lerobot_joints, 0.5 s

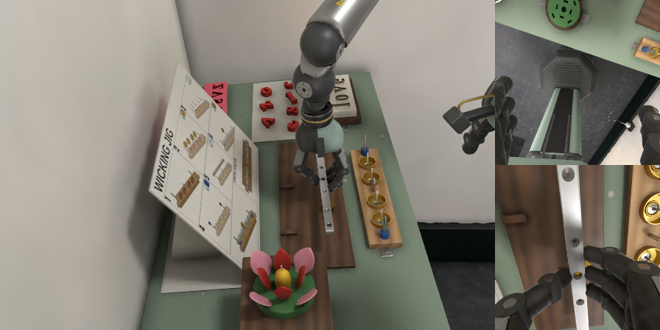R joints -42 125 18 110 -55 17 -33, 453 -421 79, -4 2 -100, -97 24 4, 10, tips 0 -14 144, 23 13 146, 0 14 146, -23 14 146. L joints 140 5 -93 112 -69 46 -66, 329 -67 335, 0 0 -100, 0 -100 0, 126, tips 0 76 145, 23 -74 147, 0 -74 147, -23 -74 147. Torso joints 739. Base. Camera 698 357 800, -9 -77 -63, -97 22 -12
{"right_j1.pos": -41.5, "right_j2.pos": 125.3, "right_j3.pos": 18.0, "right_j4.pos": 110.4, "right_j5.pos": -54.9, "right_j6.pos": 16.6, "right_j7.pos": -32.8, "right_grip.pos": 8, "right_thumb_x.pos": 0.0, "right_thumb_y.pos": -14.2, "right_thumb_z.pos": 143.7, "right_index_x.pos": 23.0, "right_index_y.pos": 13.4, "right_index_z.pos": 146.1, "right_middle_x.pos": 0.0, "right_middle_y.pos": 13.6, "right_middle_z.pos": 145.9, "right_ring_x.pos": -23.0, "right_ring_y.pos": 13.6, "right_ring_z.pos": 146.2, "left_j1.pos": 140.0, "left_j2.pos": 5.2, "left_j3.pos": -92.9, "left_j4.pos": 111.7, "left_j5.pos": -69.0, "left_j6.pos": 46.2, "left_j7.pos": -65.8, "left_grip.pos": 100, "left_thumb_x.pos": 0.0, "left_thumb_y.pos": 75.7, "left_thumb_z.pos": 144.9, "left_index_x.pos": 23.0, "left_index_y.pos": -74.1, "left_index_z.pos": 146.5, "left_middle_x.pos": 0.0, "left_middle_y.pos": -74.1, "left_middle_z.pos": 146.5, "left_ring_x.pos": -23.0, "left_ring_y.pos": -74.1, "left_ring_z.pos": 146.5, "t1.pos": 739.0, "forward.pos": 0.0, "left.pos": 0.0, "turn_left.pos": 0.0}

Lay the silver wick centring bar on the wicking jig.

{"right_j1.pos": -22.8, "right_j2.pos": 113.8, "right_j3.pos": 6.6, "right_j4.pos": 126.9, "right_j5.pos": -64.1, "right_j6.pos": 11.0, "right_j7.pos": -31.4, "right_grip.pos": 0, "right_thumb_x.pos": 0.0, "right_thumb_y.pos": 9.6, "right_thumb_z.pos": 131.3, "right_index_x.pos": 23.0, "right_index_y.pos": 0.3, "right_index_z.pos": 140.9, "right_middle_x.pos": 0.0, "right_middle_y.pos": 0.5, "right_middle_z.pos": 140.9, "right_ring_x.pos": -23.0, "right_ring_y.pos": -0.3, "right_ring_z.pos": 140.9, "left_j1.pos": 140.0, "left_j2.pos": 5.2, "left_j3.pos": -93.1, "left_j4.pos": 111.6, "left_j5.pos": -69.0, "left_j6.pos": 46.2, "left_j7.pos": -66.0, "left_grip.pos": 100, "left_thumb_x.pos": 0.0, "left_thumb_y.pos": 75.7, "left_thumb_z.pos": 144.9, "left_index_x.pos": 23.0, "left_index_y.pos": -74.1, "left_index_z.pos": 146.5, "left_middle_x.pos": 0.0, "left_middle_y.pos": -74.1, "left_middle_z.pos": 146.5, "left_ring_x.pos": -23.0, "left_ring_y.pos": -74.1, "left_ring_z.pos": 146.5, "t1.pos": 739.0, "forward.pos": 0.0, "left.pos": -0.1, "turn_left.pos": 0.0}
